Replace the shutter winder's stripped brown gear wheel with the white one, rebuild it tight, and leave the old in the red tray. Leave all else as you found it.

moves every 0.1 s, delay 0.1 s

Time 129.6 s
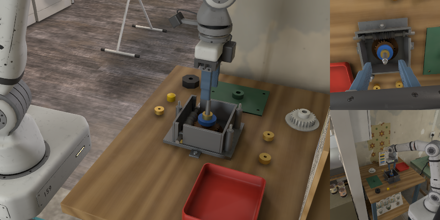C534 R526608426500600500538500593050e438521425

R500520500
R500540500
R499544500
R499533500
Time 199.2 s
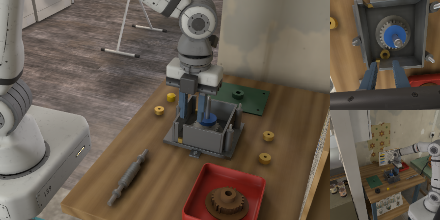C534 R516620417500600500593500462029e434519423

R501510502
R501516501
R500519500
R499520500
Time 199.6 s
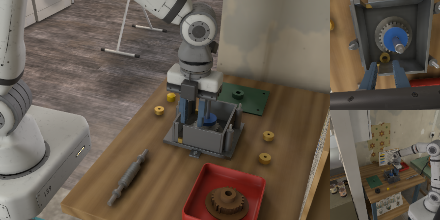C534 R516625418500600500593500462029e436520423

R500517500
R500514500
R500509500
hold
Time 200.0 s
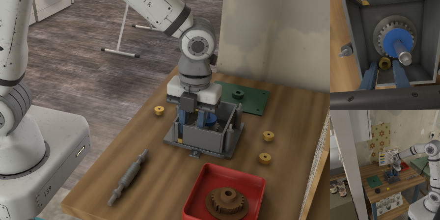C534 R516632418500600500593500462029e440521423

hold
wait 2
R500502500
R499505500
R499507500
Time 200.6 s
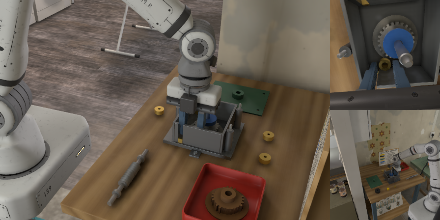C534 R516633418500600500593500462029e441522423

R500506500
hold
R500501500
hold
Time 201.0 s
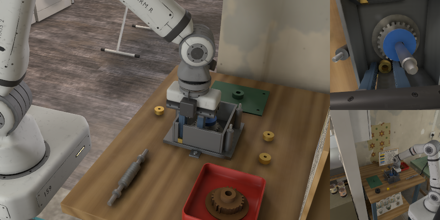C534 R516635418500600500593500462029e442522422

hold
R500500500501500500471
hold
hold
hold
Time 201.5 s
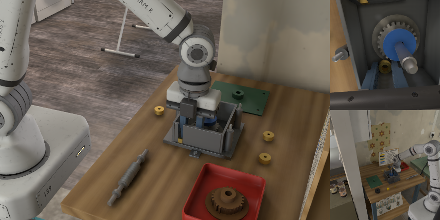C534 R516635418500600500593500462022e442522422

R500498500
R500494500
R500485500
R500476500
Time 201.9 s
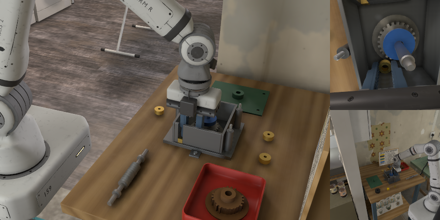C534 R516632418500600500593500462022e440521422

R500466500
R500458500
R501454501
R503455503
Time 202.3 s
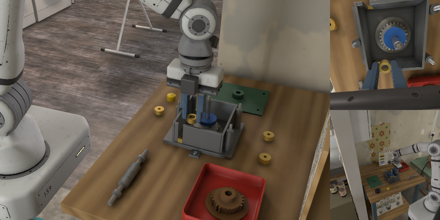C534 R516618418500600500593500462022e434519423

R510463509500500500500
R521474517
R524489520
R520504517
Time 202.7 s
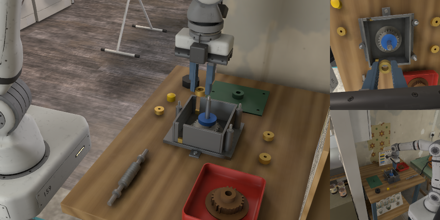C534 R522604423500600500593500462022e432519424

R511510510
R504507504
hold
hold
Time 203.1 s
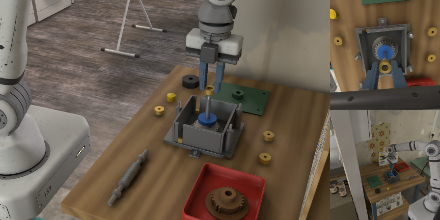C534 R526607426500600500593500462022e438521425

hold
R500503500
R500506501
R500508501
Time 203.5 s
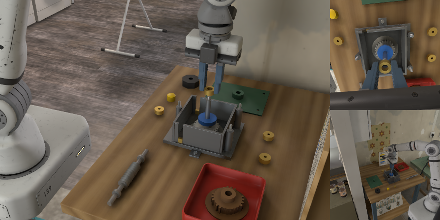C534 R526608426500600500593500462022e438521425

R500509500
R500510500
R500510500
R500507500
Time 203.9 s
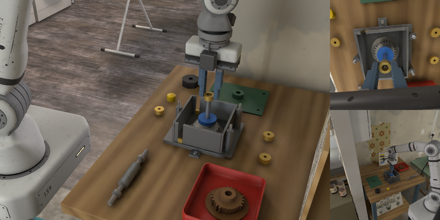C534 R526612427500600500593500462022e439521425

hold
hold
hold
R500516500
R500531500
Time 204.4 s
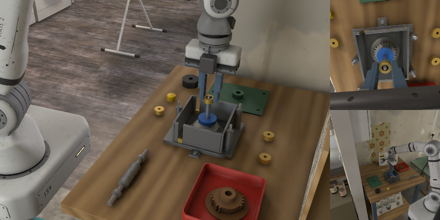C534 R526613427500600500593500462022e440521425

R500531500
R500520500
R499509500
hold
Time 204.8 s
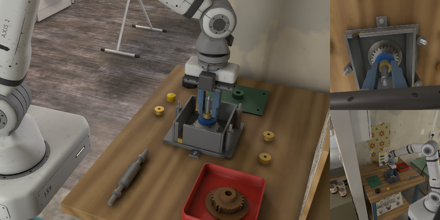C534 R526624426500600500593500462022e444523425

R500501500
hold
R500501500500500500540
R500501500500500500540
R500501500500500500540
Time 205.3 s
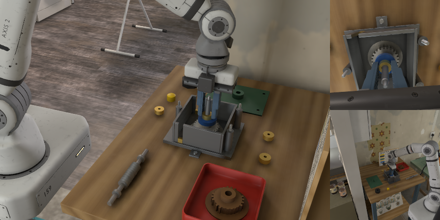C534 R526625427500600500593500462024e444523425

R500500500500500500532
hold
hold
R500499500
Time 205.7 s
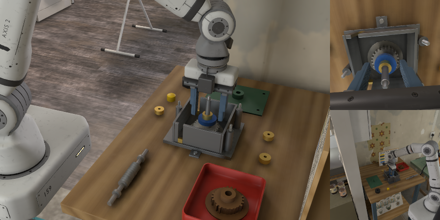C534 R526625427500600500593500462060e444523425

hold
R500497500
R500488500
R500475500
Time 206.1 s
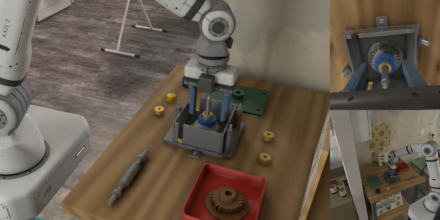C534 R526625427500600500593500462065e444523425

R500465500
R497462498500497500500
R485467487500484500500
R471476475500469500500
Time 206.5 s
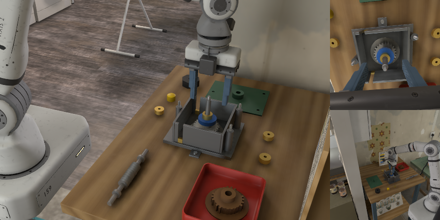C534 R526612426500600500593500464065e439521425

R461489467500460500500
R458500465500459500500
R458510464500459500500
R458515464500459501500
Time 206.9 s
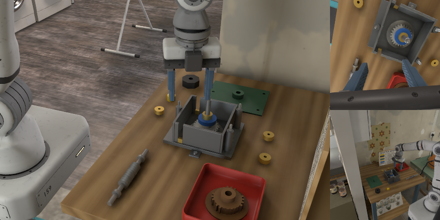C534 R511606414501600501599499514065e424517423

R460520465499458501500
R461524466499458500500
R461528467500459500500
R464530470500461500500
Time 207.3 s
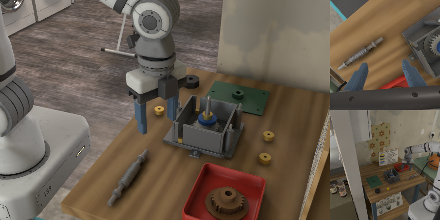C534 R494615399500600501574499567065e414516422

R472532477499471500500
R481530484499483500500
R491519492499493501500
R497507497
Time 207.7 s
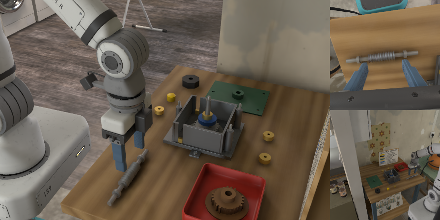C534 R482627389501600501540499592065e413516421

hold
R500499500500500500500
hold
hold
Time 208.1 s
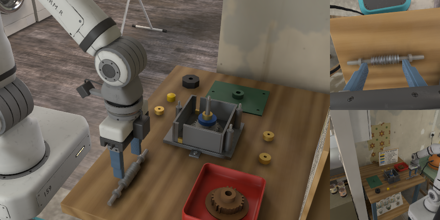C534 R482629388500600500538500593065e414516421

R500512500500500500507
R501521500
R501517500
R500506500
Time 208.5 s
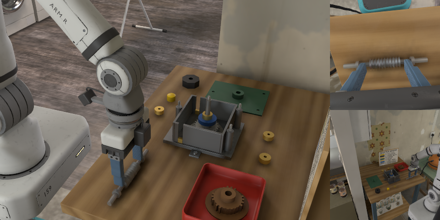C534 R482634388500600500538500593072e417516419

hold
hold
hold
hold
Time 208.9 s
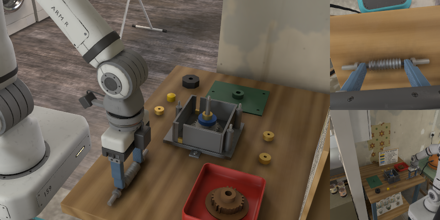C534 R482635388500600500538500593072e418516419

R500500500500500500460
R500500500500500500460
R500500500500500500460
R500500500500500500460
R500500500500500500490
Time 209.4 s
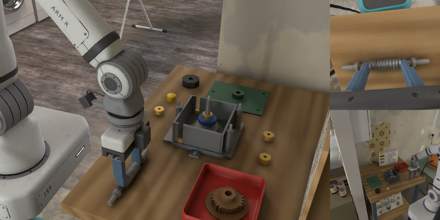C534 R482635388500600500538500593060e419516419

R500500500500500500490
R500500500500500500490
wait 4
R500494500
R500486500
R502472502
R505459505
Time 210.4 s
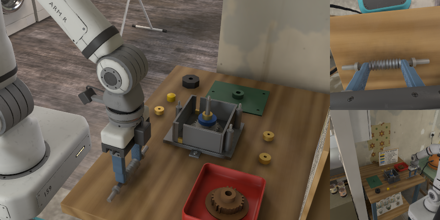C534 R482631388500600500538500593059e417516419

R510453511
R514455518
R520462525
R525468530
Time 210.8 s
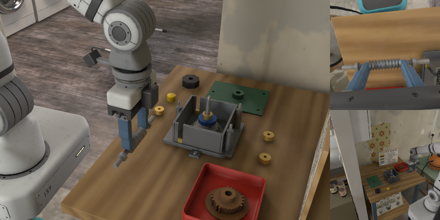C534 R486613394500600500538500593059e409516424

R529476534
R531482537
R532488539
R533492540
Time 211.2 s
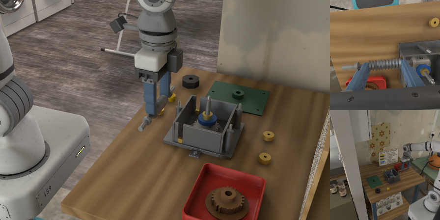C534 R498603409500600500538500593059e411516424

R533496540
R532502539
R527516533
R520529525
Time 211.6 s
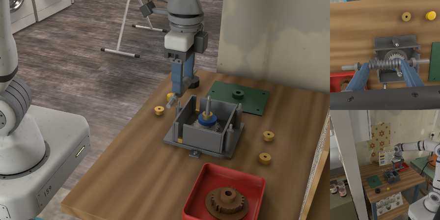C534 R512603425500600500538500593059e422517424

R511535513
R504535504
R500526500
R499517499
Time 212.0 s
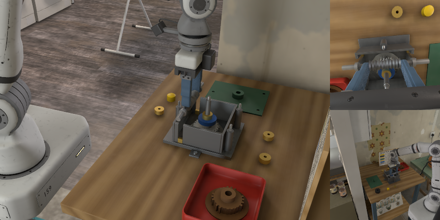C534 R516617430500600500538500593059e432519426

R499511500
R499510500
R500506500
hold
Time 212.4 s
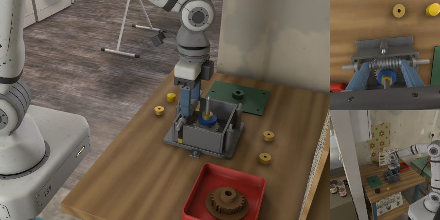C534 R516622430500600501538500593059e434519426

hold
hold
R500512500
R500524500
R500524500
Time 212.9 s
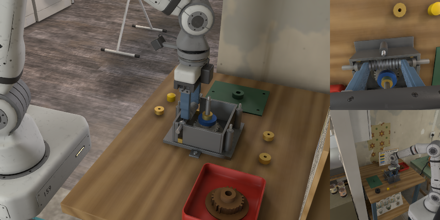C534 R516625430500600501538500593059e435520426

R499515500
R499506499
R500502500
hold
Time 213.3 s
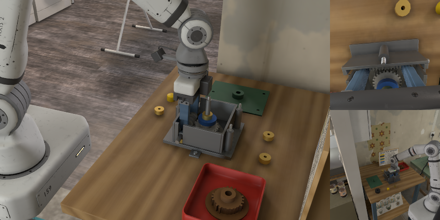C534 R516631430500600500538500593059e439521426

hold
R500499500
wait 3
R500500500500500500513
hold
hold
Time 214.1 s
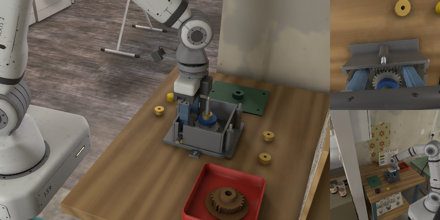C534 R516631430500600501538500593060e439521426

hold
hold
hold
R500493500
R500477500
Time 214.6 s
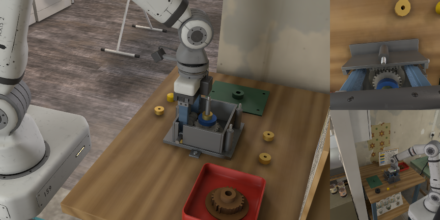C534 R516631430500600501538500593072e439521426

R500460500
R500449500
R505450505
R517463517
